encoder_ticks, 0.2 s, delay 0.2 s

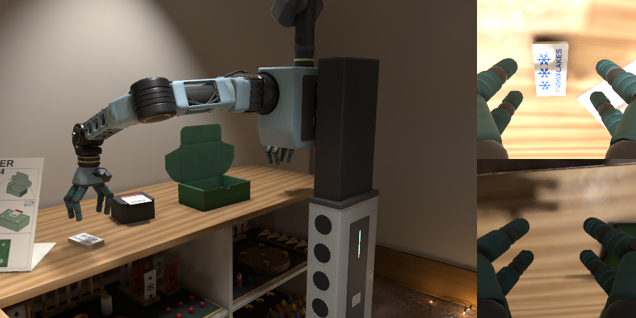R joints 105 73 -119 133 83 -76 -30, 349 -249 912, 1 0 -100, 0 100 0, 50, tips 18 -33 131, 19 33 131, -19 33 131, -19 -33 131. L joints 95 91 -114 91 86 -71 -79, 378 553 863, -1 6 -100, -17 98 6, 73, tips 18 44 131, 19 -44 131, -19 -44 131, -19 44 131. Torso joints 708. Base. Camera -744 1054 1230, 70 -69 -18, -70 -72 0
3242,2878,690,3563,2987,1187,1707,50,18,-33,131,19,33,131,-19,33,131,-19,-33,131,3124,3083,748,3080,3027,1243,1146,73,18,44,131,19,-44,131,-19,-44,131,-19,44,131,708,0,0,2048

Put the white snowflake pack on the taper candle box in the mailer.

3238,2877,688,3562,2982,1191,1708,49,18,-33,131,19,32,131,-19,33,131,-19,-33,131,3074,2954,676,2945,3100,1360,1128,73,18,44,131,19,-45,131,-19,-45,131,-19,45,131,710,0,0,2048
